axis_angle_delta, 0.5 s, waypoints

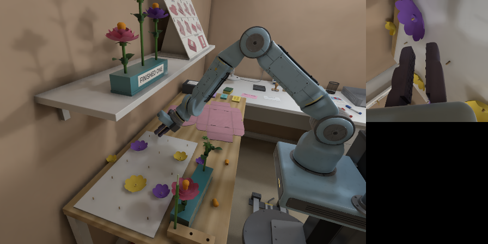R 694 98 59, 62 38 -68, -48 -50 -72, 14. Base. Camera 390 753 535, 25 -83 -50, -95 -32 6

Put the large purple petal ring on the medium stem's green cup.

position: 4.5 2.4 -4.0; rotation: 0.76 -0.37 -0.54 1.9
base: 0.0 0.0 0.0
